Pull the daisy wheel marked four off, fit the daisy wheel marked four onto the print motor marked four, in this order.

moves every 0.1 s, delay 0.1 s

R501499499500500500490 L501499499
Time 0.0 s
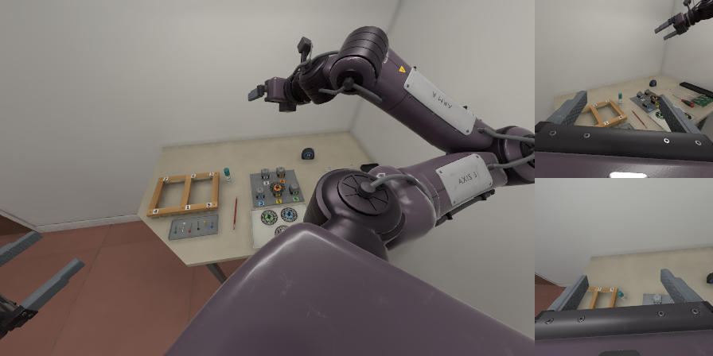C549 R494562383453550573588527538110e591554306 L397585279539508592592506461110e403582144

R503508498500499499500
R505521498499497497481
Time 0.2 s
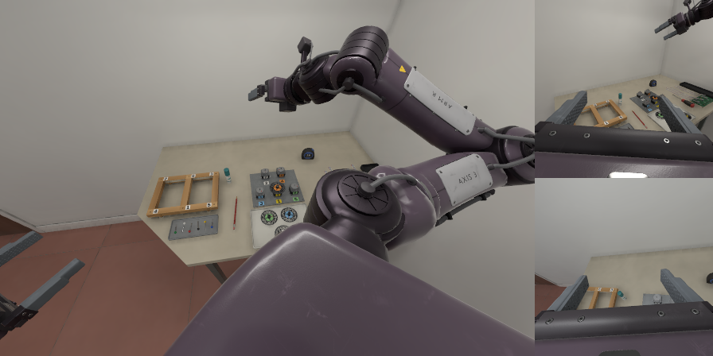C549 R494564383453550573588527539109e591554305 L397585279539508592592506461110e403582144

R508534498498496495500
R510545498497496494487
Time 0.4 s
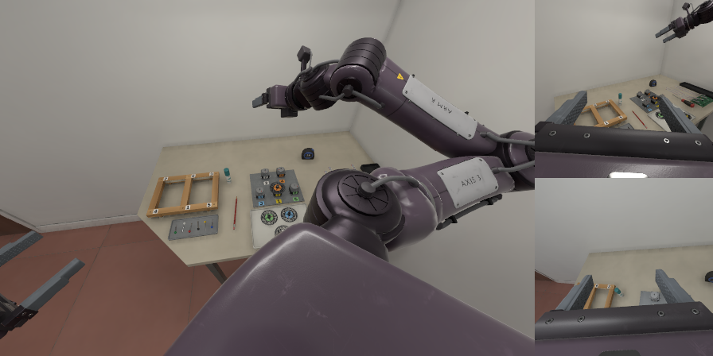C549 R496571383453553570588524541091e593554302 L397585279539508592592506461110e403582144

R510551498497496494500e505505484
R510552497498495494491e503507485
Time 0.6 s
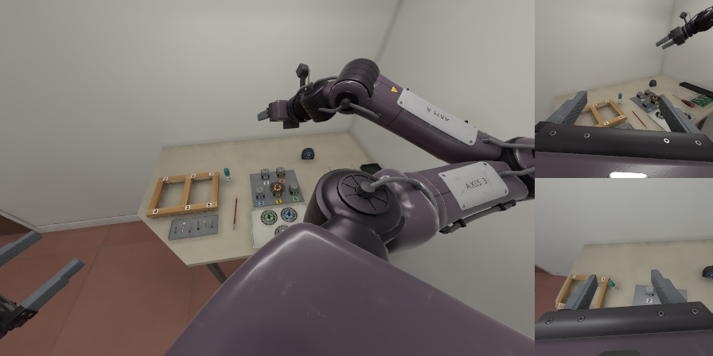C549 R498583383453557568588521543082e594556298 L397585279538508592592506461110e403582144

R510552497498495493500e502504490
R510553498497496493490e502501496
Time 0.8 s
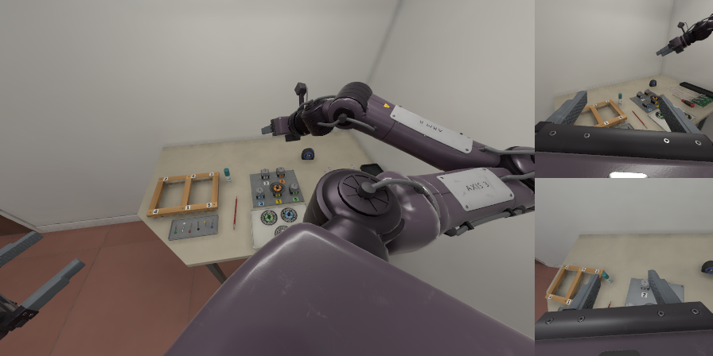C549 R500594382454560565587517546073e594556295 L397585279539508592592506461110e403582144

R508552498497495494500
R509553498498495494490e499499503
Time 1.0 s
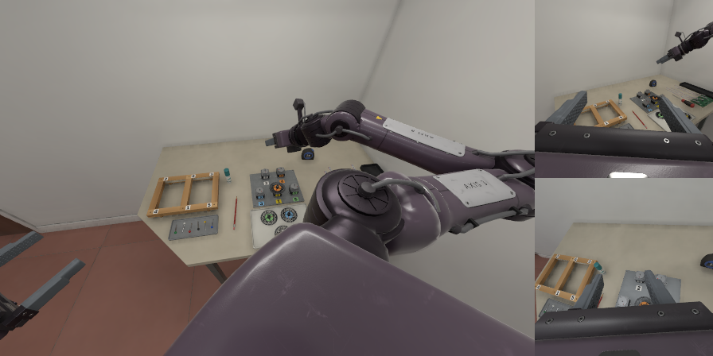C549 R501607382455564562586514549062e594557295 L397586279538508592592506461110e403582144

R508553498498496494500e498504508
R507552498497496494500e496503514
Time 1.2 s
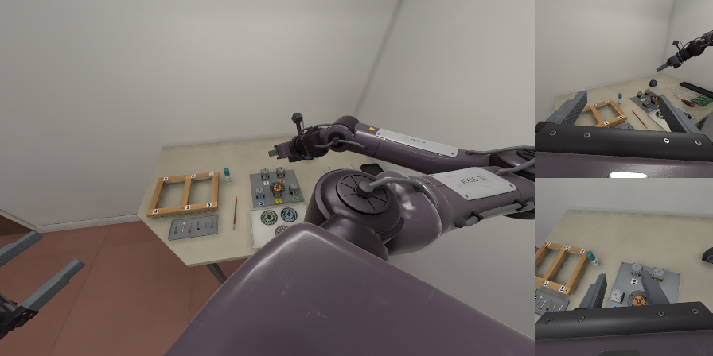C549 R503618382456567559585510552052e594556296 L397585279539508592592506461110e403582144

R506552498497495494500e496500518
R507554497497495493500e494503521
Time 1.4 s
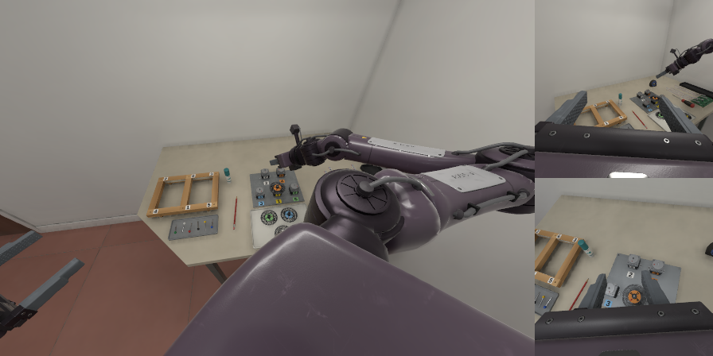C549 R505630382457571556583508555052e593557300 L397585279538508592592506461110e403582144

R505549498498496493500e492504524
R505545498498496494500e491503524
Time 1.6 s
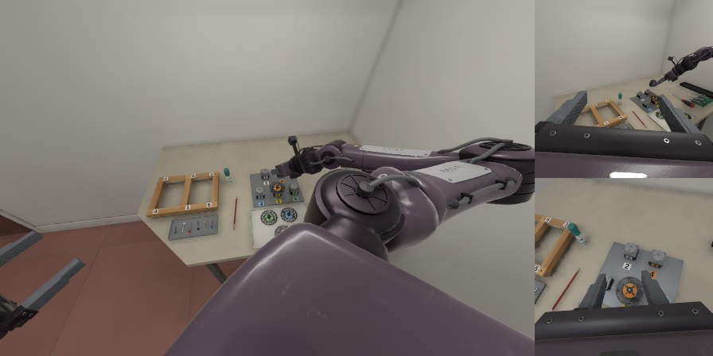C549 R506641382459574554582504557052e591558305 L397585279539508592592506461110e403582144

R504537498498496495500e491502522
R503528498498496495500e491503519
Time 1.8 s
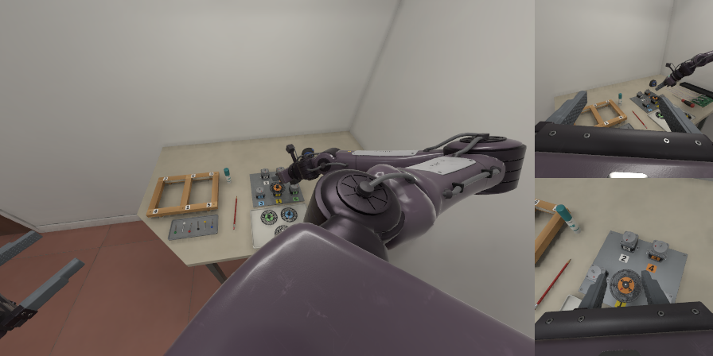C549 R506650382460576551580502560052e589558310 L397585279538508592592506461110e403582144

R502518498
hold
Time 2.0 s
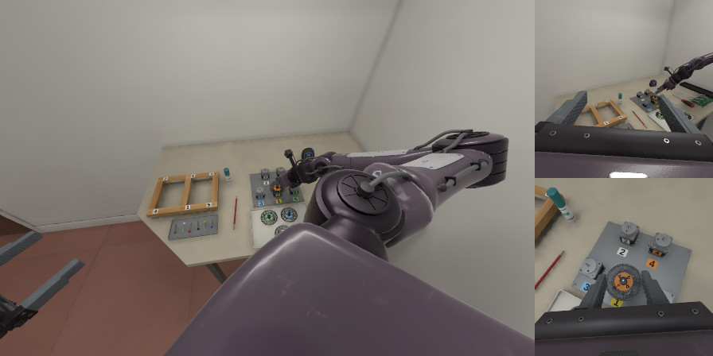C549 R507655382461578549579500561052e588559312 L397585279538508592592506461110e403582144

hold
hold
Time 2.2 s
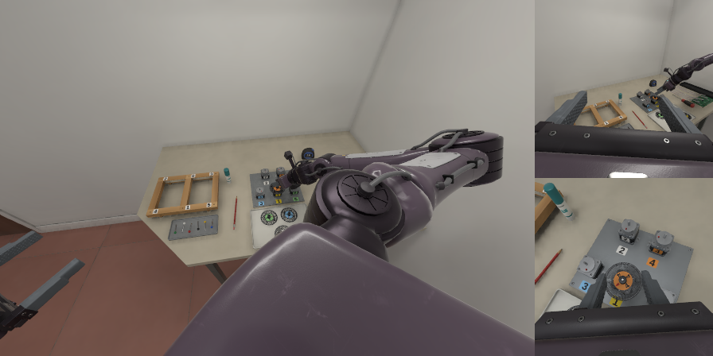C549 R507655381461578549579500561052e588559313 L397585279538508592592506461110e403582144

hold
hold
hold
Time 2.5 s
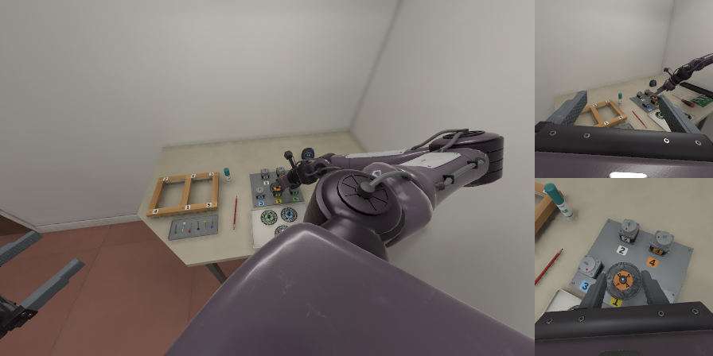C549 R507655381461578549579500561052e588559313 L397585279539508592592506461110e403582144

R500499498
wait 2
R500500499500500500487
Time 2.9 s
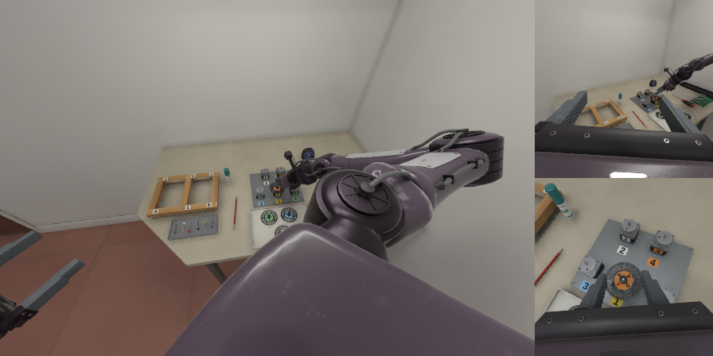C549 R507655381461578549579500561052e588559313 L397585279539508592592506461110e403582144

R497507502
R495514504500500500474e489499520
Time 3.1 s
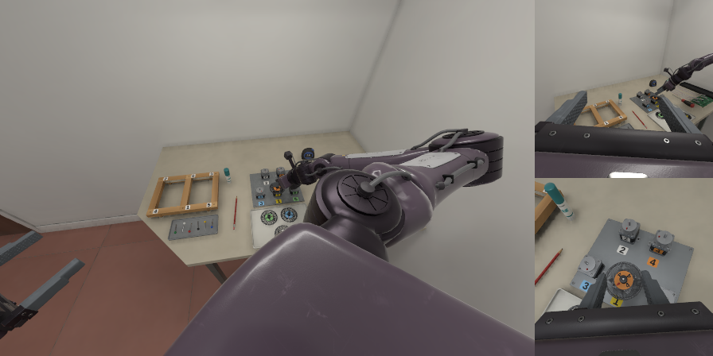C549 R506657382461578549579500561052e587559314 L397585279539508592592506461110e403582144

R496517504e486495524 L500500499
R497516501e486495522
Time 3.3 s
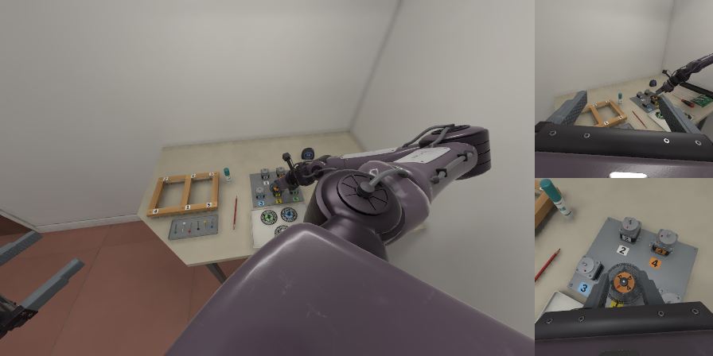C549 R505661383461578549579500561030e584558319 L397585279538508592592506461110e403582144

R499512500e489495517
R500507499e491495513
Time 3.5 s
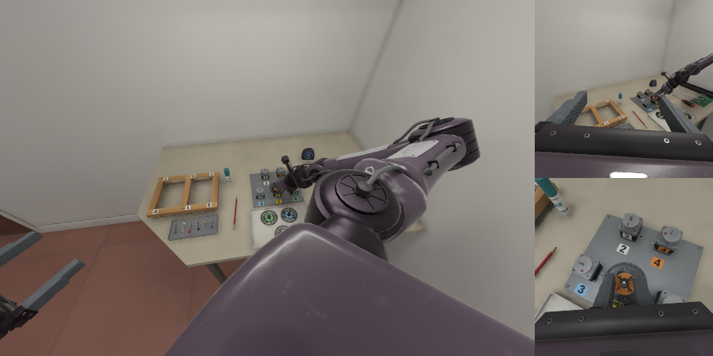C549 R505664383462578549579500561026e582557323 L397585279539508592592506461110e403582144

R500502498e495497507
hold
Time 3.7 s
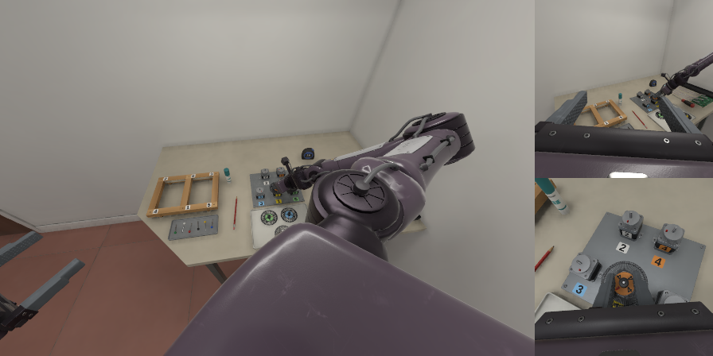C549 R505665383461578549579500561026e580556325 L397585279538508592592506461110e403582144

R501499499500500499500
R501499499500500499474
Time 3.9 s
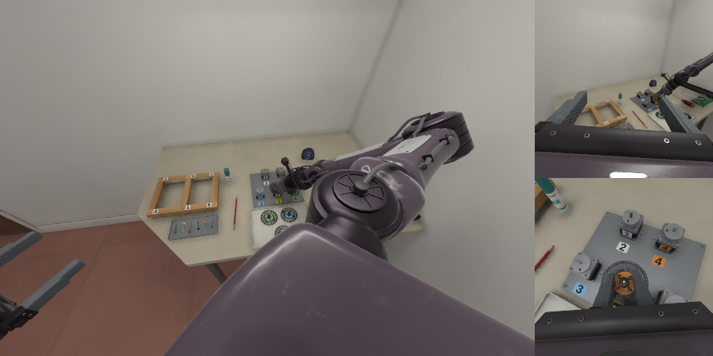C549 R505665383462578549579500561026e580556325 L397585279539508592592506461110e403582144

R500499499
hold
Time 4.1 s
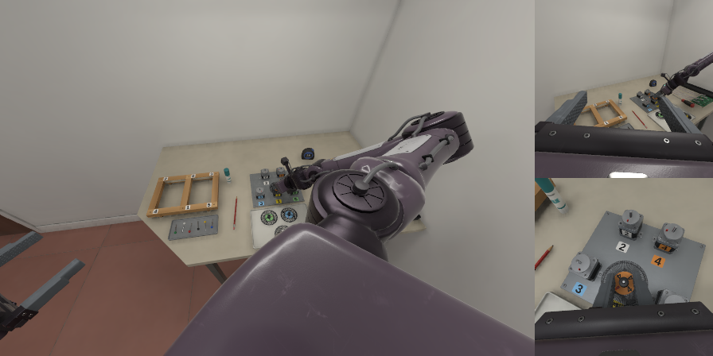C549 R505665383462578549579500561026e580556325 L397585279539508592592506461110e403582144

hold
hold
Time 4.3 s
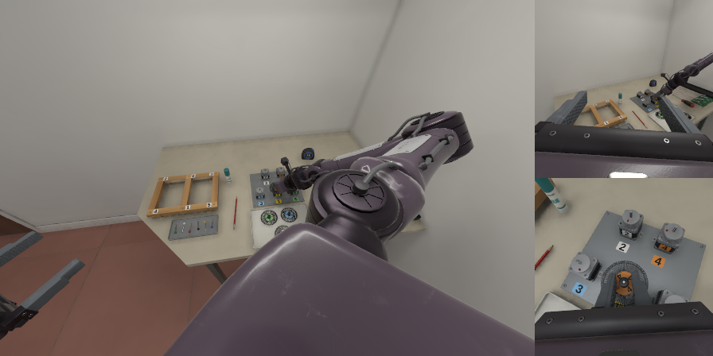C549 R505665383462578549579500561014e580556325 L397585279539508592592506461110e403582144

hold
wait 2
R500496499
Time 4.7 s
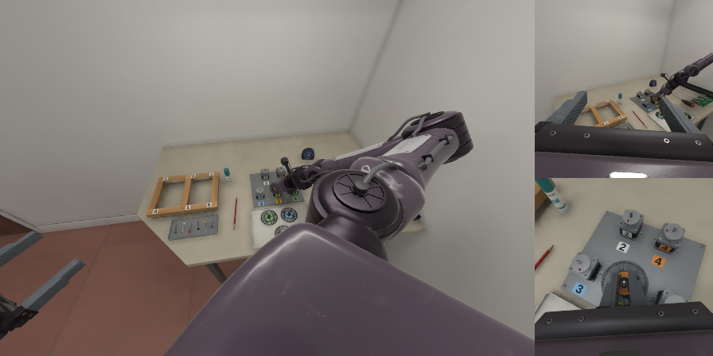C549 R505665383462578549579500561014e580556325 L397585279539508592592506461110e403582144

R500493499e501496500
R500488499e502493499
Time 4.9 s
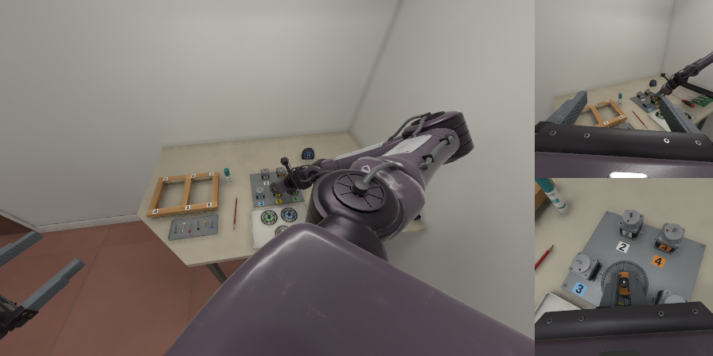C549 R505664383462579549579500561014e580556324 L397585279539508592592506461110e403582144

R500484499e504494496
R500482499e505496493
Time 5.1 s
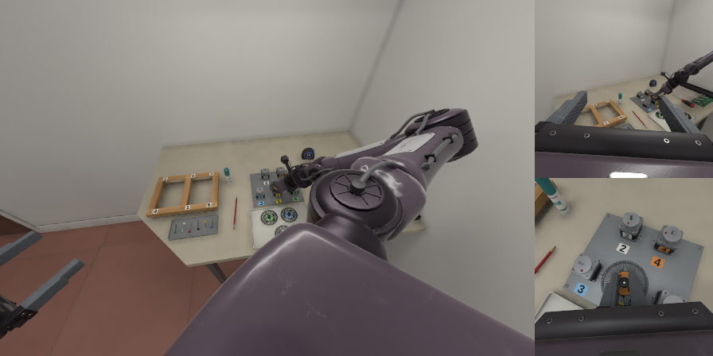C549 R504661383462578549579500561014e581554323 L398585279539508592592506461110e403582144

R501484498
R501490499
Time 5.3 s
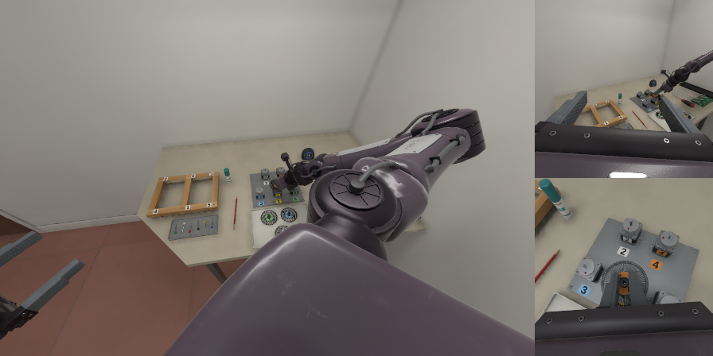C549 R505657383462578549579500561014e583553321 L397585279539508592592506461110e403582144

R500496499
hold
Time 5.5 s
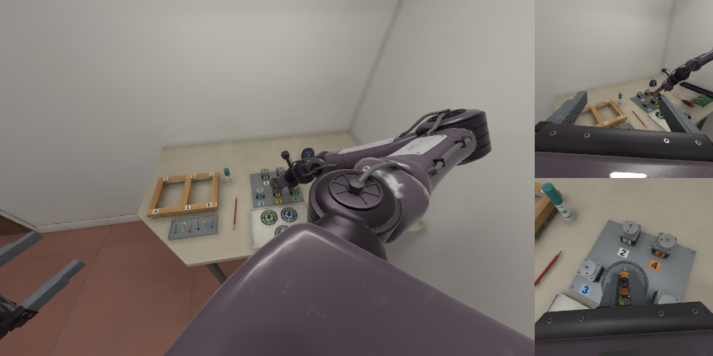C549 R505656383462578549579500561014e583553321 L397585279539508592592506461110e403582144

hold
R502498507500506500500
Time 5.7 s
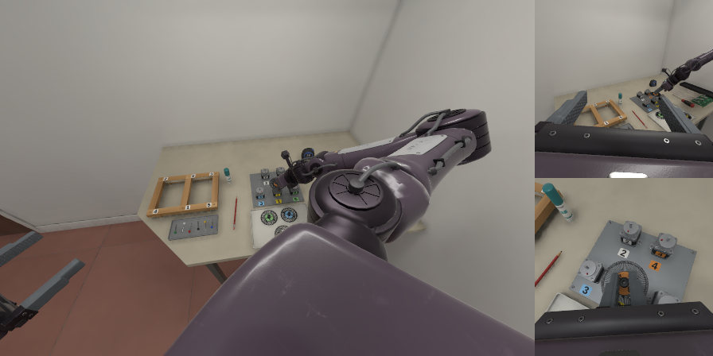C549 R504656383462578549579500561014e583553321 L397585279539508592592506461110e403582144

R504496515500512500500
R505496523500515500500
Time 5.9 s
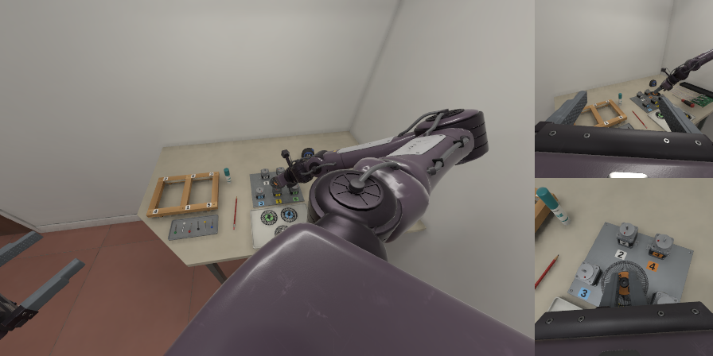C549 R505656387466578552584500554014e582554322 L397585279539508592592506461110e403582144

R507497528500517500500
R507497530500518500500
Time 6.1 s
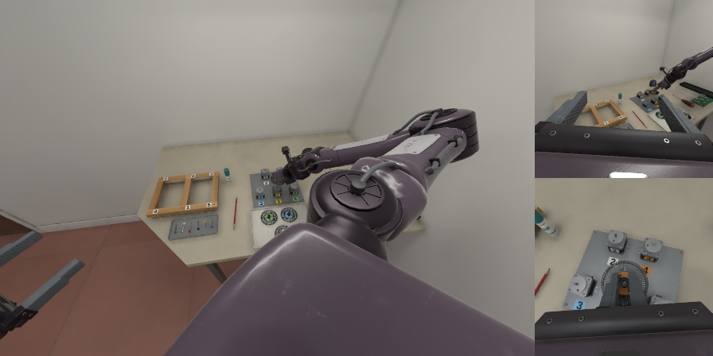C549 R506655393473578556590500543014e580555325 L397585279538508592592506461110e403582144

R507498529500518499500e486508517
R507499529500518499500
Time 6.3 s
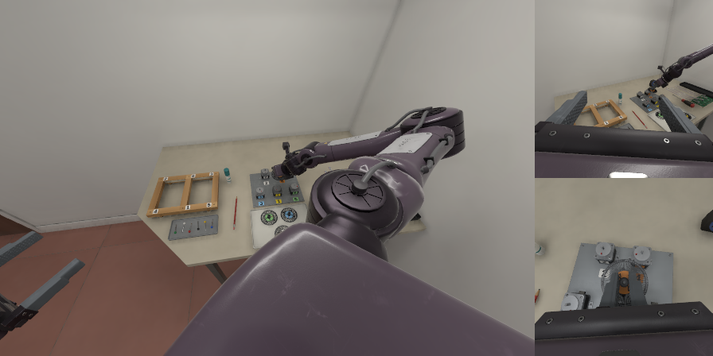C549 R508655400482579559595500530014e577556328 L397585279538508592592506461110e403582144

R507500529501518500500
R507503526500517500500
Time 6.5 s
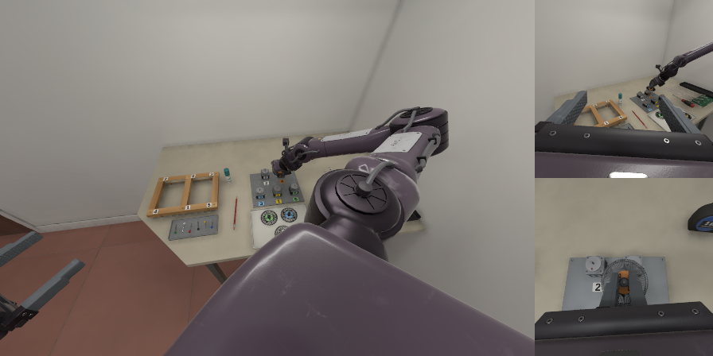C549 R509656406490579561599500517014e573557333 L397585279538508592592506461110e403582144

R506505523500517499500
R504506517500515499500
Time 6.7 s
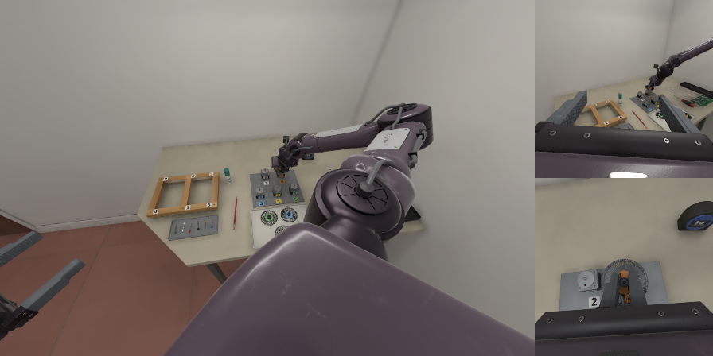C549 R511657412498579562600500504014e567557338 L397585279538508592592506461110e403582144

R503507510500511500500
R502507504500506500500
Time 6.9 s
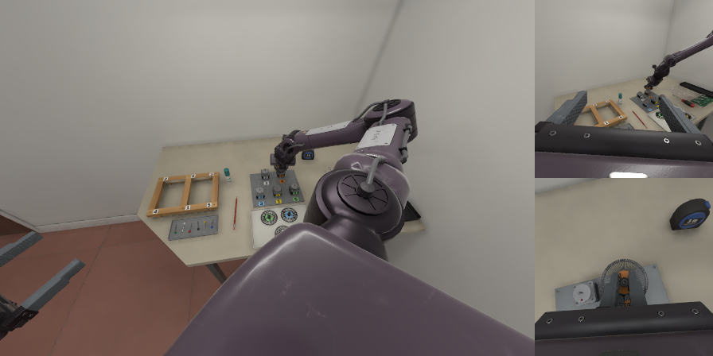C549 R511659415503579561600500495014e563557341 L398585279538508592592506461110e404582143

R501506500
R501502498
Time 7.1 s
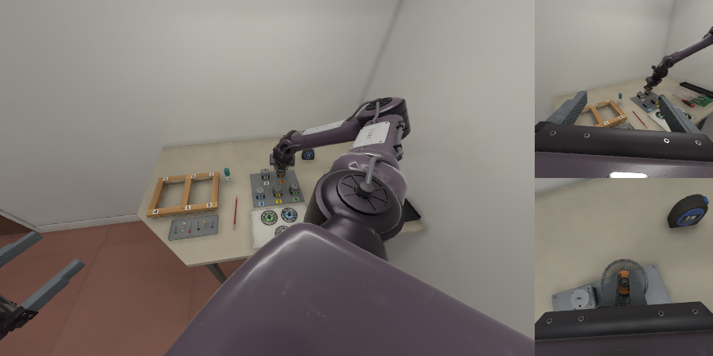C549 R511661415505579561600499493014e561557342 L398585279539508592592506461110e404581143

hold
hold
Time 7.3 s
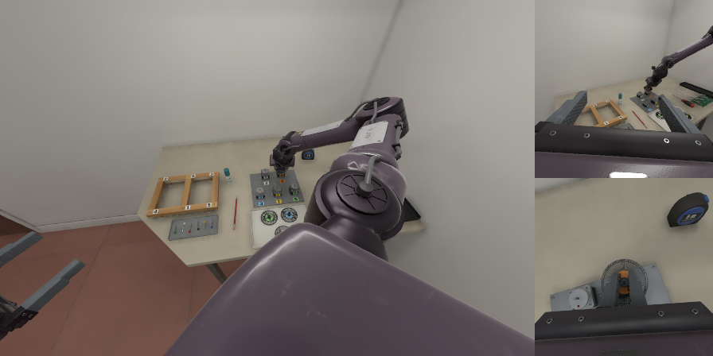C549 R511661415505579561600499493014e561557342 L398585279538508592592506461110e403581143

R500499499
hold
R500500499495500501500
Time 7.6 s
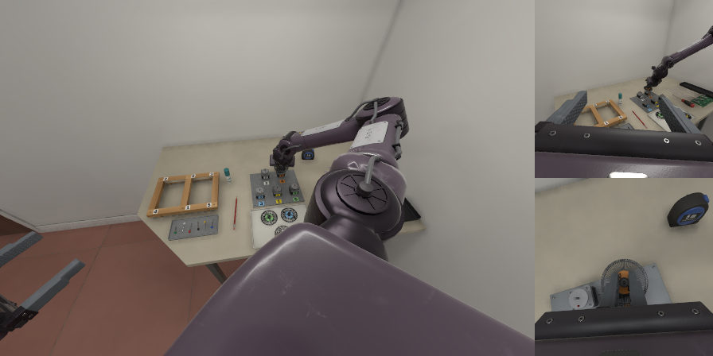C549 R511661415505579561600499493014e561557342 L398585279539508592592506461110e404582143

R500500498491500501500
R500500499490500501500
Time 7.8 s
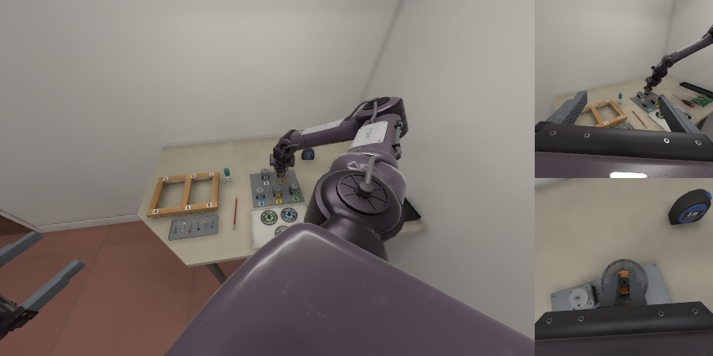C549 R511661415504583556600500493014e560557343 L398585279539508592592506461110e403582144

R500500499491500501500
R500499499495500500500
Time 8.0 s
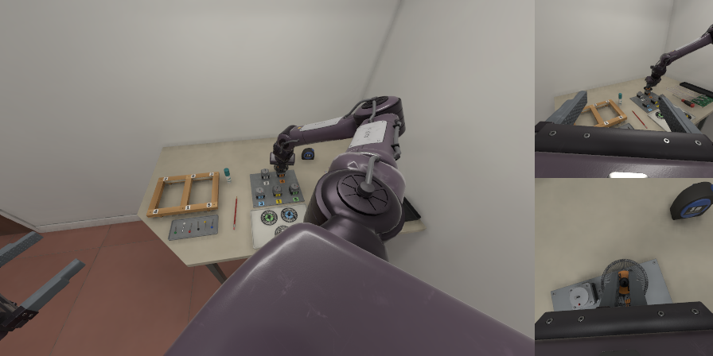C549 R511662415503587550600500493014e559557343 L398585279539508592592506461110e403582143

hold
hold
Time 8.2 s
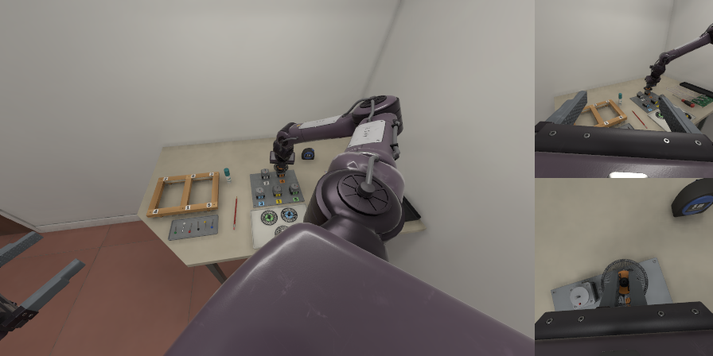C549 R511661415504587549600499493014e559557343 L398585279539508592592506461110e404582143

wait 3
R501498498
hold
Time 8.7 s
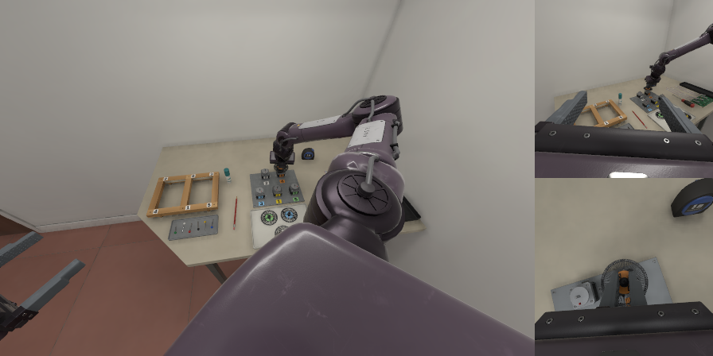C549 R511661415504587549600500493014e559557343 L398585279539508592592506461110e404582143

hold
R500499499
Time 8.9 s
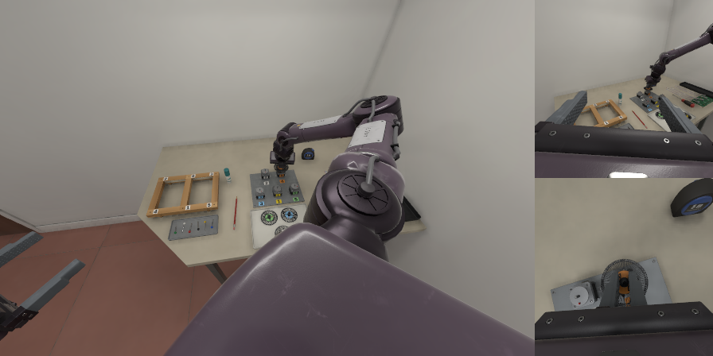C549 R511661415504587549600500493014e559557343 L398585279539508592592506461110e403582143

hold
R500500499
R500501499
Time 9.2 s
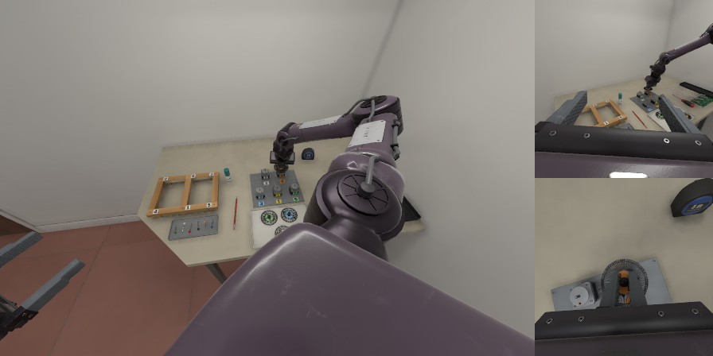C549 R511661415504587549600500493014e559557343 L398585279539508592592506461110e404582143

R501502499
R501503498
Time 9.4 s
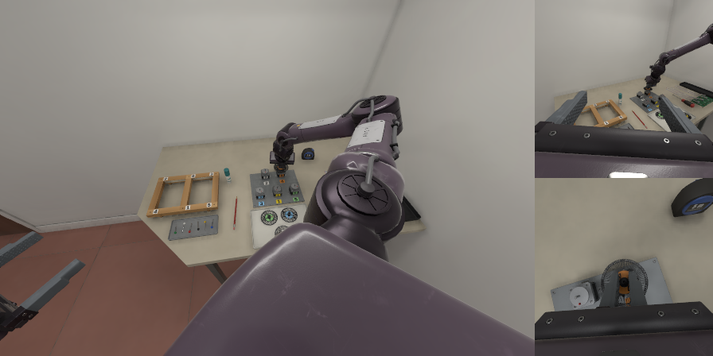C549 R511662415504587549600499493014e558557344 L398585279539508592592506461110e404582143

hold
R500501499
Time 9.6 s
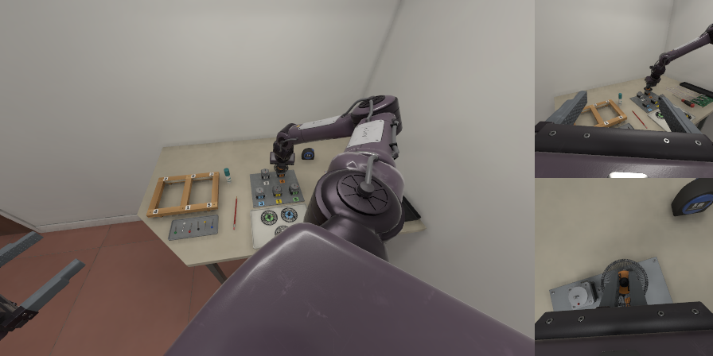C549 R511663415504587549600500493014e558557344 L398585279539508592592506461110e403582144

hold
hold
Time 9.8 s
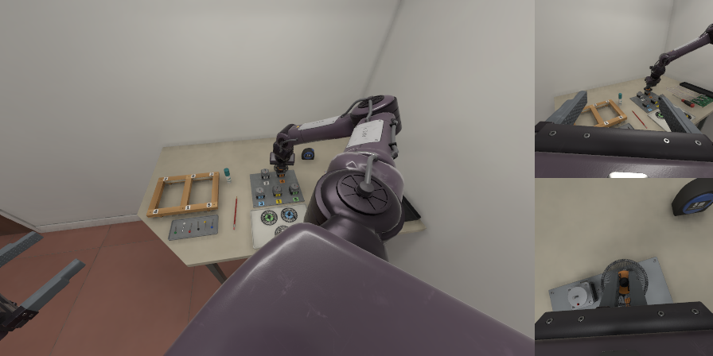C549 R511663415504587549600499493014e558557344 L398585279539508592592506461110e403582144

R500503499
R500507499
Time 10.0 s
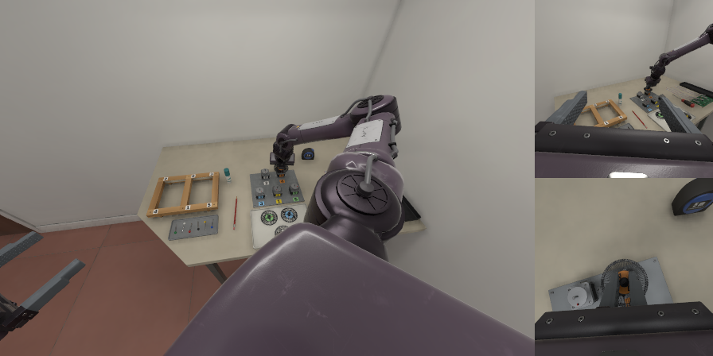C549 R511663415504587549600499493014e557557344 L398585279539508592592506461110e403582144

R500509499
R500509499
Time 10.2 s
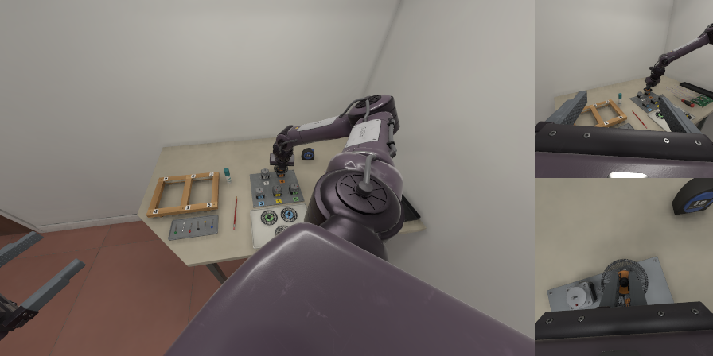C549 R511664416504587549600499493014e556557345 L398585279538508592592506461110e403582144

R500508499
hold
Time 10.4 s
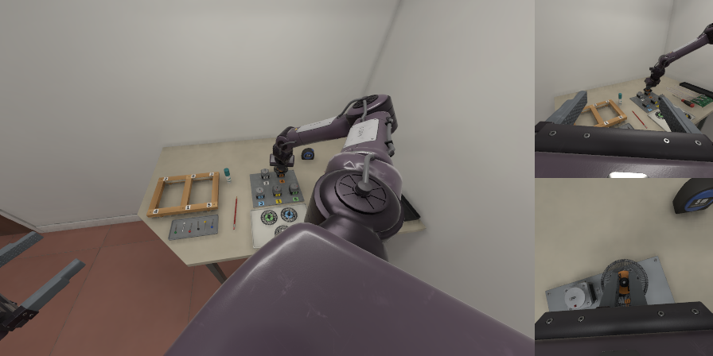C549 R511665416504587550600499493014e556557346 L397585279538508592592506461110e403582144

hold
R500502499
R500499499
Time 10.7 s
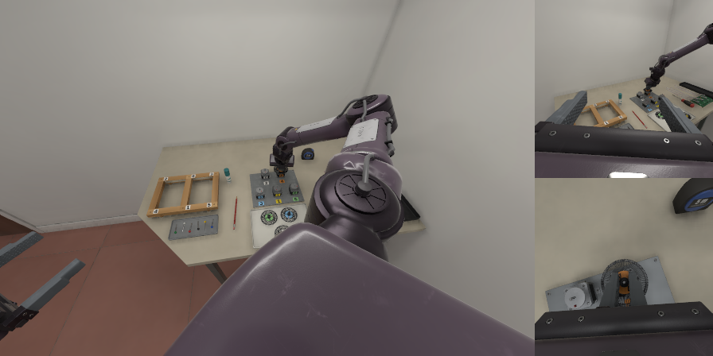C549 R511665416504587550600499493014e556557346 L397585279538508592592506461110e403582144

R500498499
hold
